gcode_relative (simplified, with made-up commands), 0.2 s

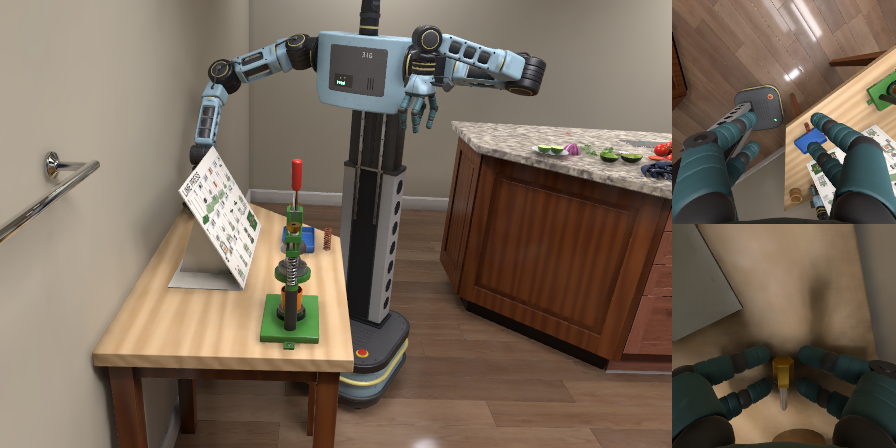R 390 -402 753, 0 0 -100, 10 -100 0, 23, tips 19 -20 109, 19 20 109, -19 20 109, -19 -20 109. L 304 278 1167, -1 0 -100, 98 -18 -1, 54, tips 18 35 131, 19 -35 131, -19 -36 131, -19 35 131. Base. Camera 1665 725 1455, -83 -41 -39, -46 88 6

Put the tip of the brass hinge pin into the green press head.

T1 G91 G1 X0.0 Y0.0 Z0.0 A0.0 B0.0 C0.0 S23.8
T1 M100 (thumb) 0.0 0.2 -0.3
T1 M100 (index) 0.0 -1.6 -0.4
T1 M100 (middle) 0.0 -1.1 -0.1
T1 M100 (ring) 0.0 1.1 -0.6
T2 G91 G1 X-0.3 Y0.1 Z0.1
